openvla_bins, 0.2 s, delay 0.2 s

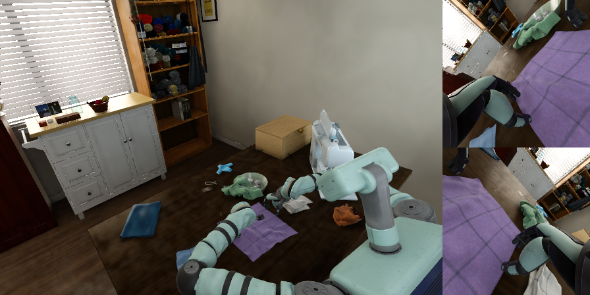R 233 289 1123, 8 88 47, -60 -34 73, 40, tips 13 13 104, 18 66 105, 4 66 105. L 58 354 1032, 8 88 47, 47 38 -80, 40, tips 13 -13 104, 18 -66 106, 3 -66 105. Base. Camera 845, -8 -88 -47

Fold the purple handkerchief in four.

128 133 130 128 128 128 128 128 128 128 128 128 128 128 128 128 129 132 129 128 127 128 127 128 128 128 128 128 128 128 128 128 128 128 128
